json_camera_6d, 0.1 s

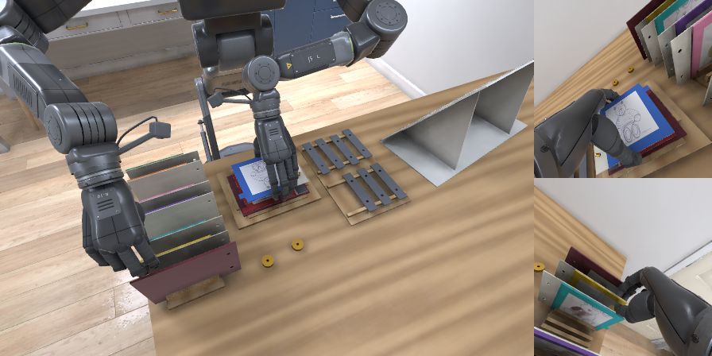R -195 130 459, 8 75 65, 38 58 -72, 9, tips 15 35 125, 24 59 125, 6 59 126, -10 41 66, -21 39 60. L 0 -8 664, -5 64 77, -37 -73 58, 96, tips 16 13 121, 20 -113 120, 4 -119 121, -13 -111 120, -28 -105 102. Base. Camera 556, 0 -62 -79
{"right": {"position": [-0.195, 0.130, 0.459], "rotation": [0.920, -0.311, 0.240, 0.384, 0.581, -0.718], "gripper": 0.009, "thumb": [0.015, 0.035, 0.125], "index": [0.024, 0.059, 0.125], "middle": [0.006, 0.059, 0.126], "ring": [-0.010, 0.041, 0.066], "little": [-0.021, 0.039, 0.060]}, "left": {"position": [0.000, -0.008, 0.664], "rotation": [-0.929, 0.251, -0.271, -0.366, -0.727, 0.581], "gripper": 0.096, "thumb": [0.016, 0.013, 0.121], "index": [0.020, -0.113, 0.120], "middle": [0.004, -0.119, 0.121], "ring": [-0.013, -0.111, 0.120], "little": [-0.028, -0.105, 0.102]}, "base": [0.000, 0.000, 0.000]}

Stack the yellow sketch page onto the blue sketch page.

{"right": {"position": [-0.195, 0.130, 0.459], "rotation": [0.920, -0.311, 0.240, 0.384, 0.581, -0.718], "gripper": 0.006, "thumb": [0.015, 0.038, 0.125], "index": [0.024, 0.057, 0.125], "middle": [0.006, 0.056, 0.126], "ring": [-0.010, 0.041, 0.066], "little": [-0.021, 0.039, 0.060]}, "left": {"position": [0.000, -0.006, 0.665], "rotation": [-0.928, 0.252, -0.273, -0.368, -0.726, 0.582], "gripper": 0.096, "thumb": [0.015, 0.001, 0.123], "index": [0.020, -0.104, 0.123], "middle": [0.004, -0.119, 0.121], "ring": [-0.013, -0.107, 0.121], "little": [-0.028, -0.105, 0.102]}, "base": [0.000, 0.000, 0.001]}
